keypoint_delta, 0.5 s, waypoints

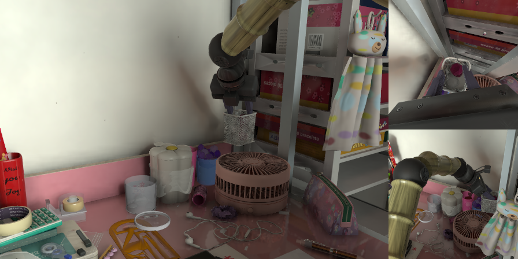R 127 183 947, 26 73 63, 93 0 -37, 43. Camera 394, 0 24 97, 100 -2 0

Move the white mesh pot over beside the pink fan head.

R536503415442501492459502530
